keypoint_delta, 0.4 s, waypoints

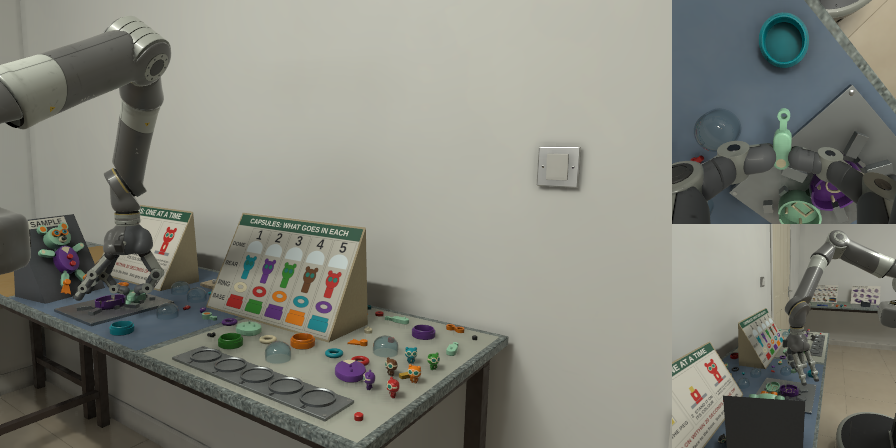R -509 377 1314, 0 100 0, -100 0 -8, 10, tips 0 -20 158, 30 115 164, 0 14 160, -30 116 164. Base. Camera 441, 0 15 99, 100 -1 0

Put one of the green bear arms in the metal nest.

R424501590492500509506500492t500502499i500501499m500498499r500501499
